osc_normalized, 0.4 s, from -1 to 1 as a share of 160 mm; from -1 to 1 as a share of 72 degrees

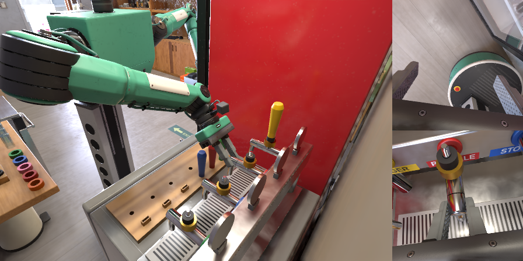R 647 -178 1016, 67 -17 -72, -24 -97 0, 23. L 243 482 832, 1 -1 -100, 48 -88 1, 110. Base. Camera 780 -648 1431, -39 74 -55, 88 47 -1

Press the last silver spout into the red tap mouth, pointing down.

[-0.025, 0.006, -0.009, 0.000, 0.000, 0.000, 1.00, 0.004, -0.001, -0.001, 0.000, 0.000, 0.000, -1.00, 0.000, 0.000, 0.000]
